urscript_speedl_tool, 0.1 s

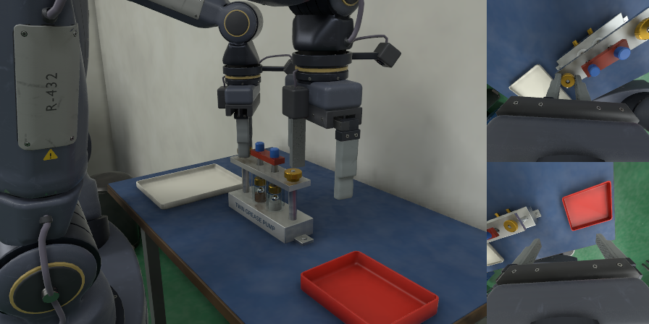R 91 204 543, 0 100 0, 34 0 -94, 110. L -4 248 797, 0 100 0, -15 0 -99, 26. Base. Camera 367, -1 33 94, 100 3 0

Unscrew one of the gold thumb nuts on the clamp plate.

speedl(in_tool([0.000, 0.000, 0.000, 0.00, 0.00, 0.00]), a=5) # right
rq_move(0) # right
speedl(in_tool([0.002, -0.004, -0.001, 0.01, 0.00, -2.20]), a=5) # left
rq_move(218) # left
set_base([0.000, 0.000, 0.00])
